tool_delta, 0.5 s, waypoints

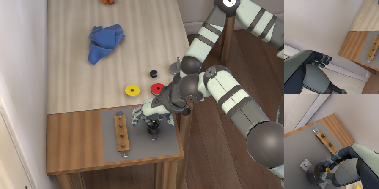R 18 1272 958, -1 100 0, -99 -1 -13, 14, tips 13 25 105, 20 49 105, 5 54 105, -8 35 50. L 16 1009 761, 0 100 0, 97 0 -24, 81, tips 13 10 103, 18 -89 104, 3 -89 105, -11 -90 102. Base. Camera 1327, -1 76 65, 100 2 0

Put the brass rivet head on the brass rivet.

R498498488500500501502t500500500i500504500m500500500r500499503 L500500500500500500500 B500500500
